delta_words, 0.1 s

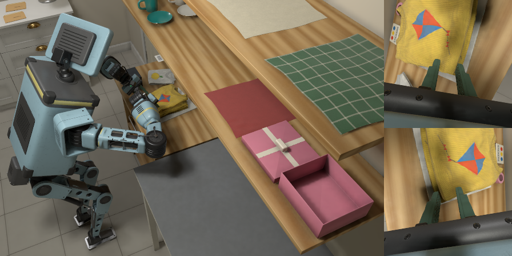R -234 1353 1512, 28 79 55, 70 -56 44, 30. L -303 1354 1628, 61 79 2, -70 55 -45, 30. Base. Camera 1449, -2 71 71, 100 2 0

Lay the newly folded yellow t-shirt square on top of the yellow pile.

R left 3 up 10 near 6 tipaway 0 L left 6 up 10 tipaway 0 B500500500
